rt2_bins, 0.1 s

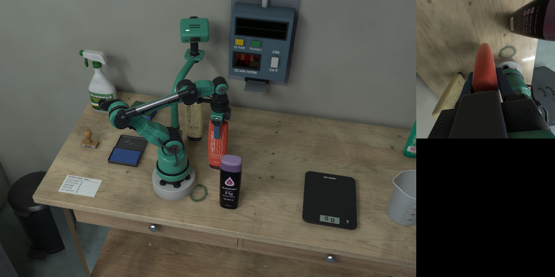R 137 70 212, 0 0 -100, -4 -100 0, 36. Camera 310 -984 1215, -14 70 -70, 98 20 0

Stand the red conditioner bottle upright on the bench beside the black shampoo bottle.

0 144 123 128 128 128 128 255
